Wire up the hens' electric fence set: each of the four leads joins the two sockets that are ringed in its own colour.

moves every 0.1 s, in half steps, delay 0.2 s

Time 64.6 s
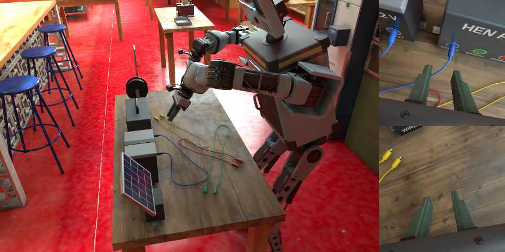C531 R485683674457590498495500600030e571634721 L470685570447584490480500598030e524607509

B511462500
B511464500
B510466500
B510468500
B509470500
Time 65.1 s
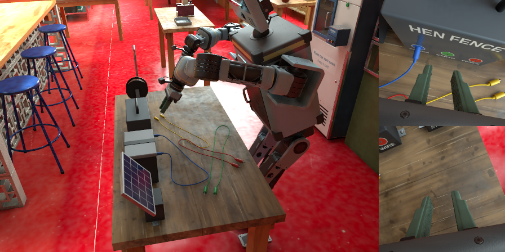C531 R475683693457590498495500600030e561634740 L460685589447584489481500598030e514607528

B509473500
B508475500
B506479500
B505483501
B504487501
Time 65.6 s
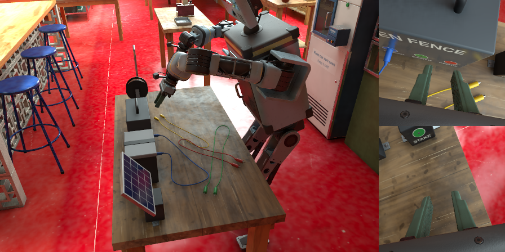C531 R467683707457590498495500600030e553634754 L452685603447584490481500598030e506607542

B503491500
hold
hold
hold
hold
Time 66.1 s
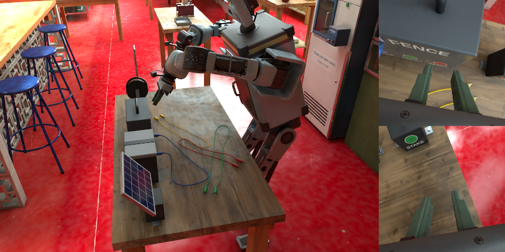C531 R465683712457590498495500600030e550634760 L449685608447584489480500598030e503607548

hold
hold
L500514510500510500500
L502526523500522500500
L502538531500530498500
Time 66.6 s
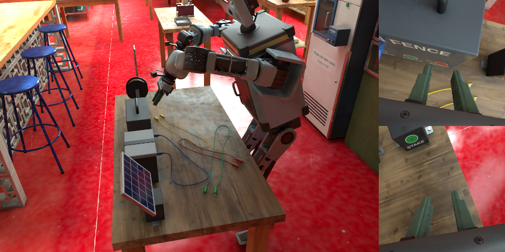C531 R465683711457590498495500600030e550634760 L450685608447584490481500598030e503607548

L501542537500534498500
L501544537500536500500
L501542537500538500500e496522509
L501542537500536500500
L501542537500536500500
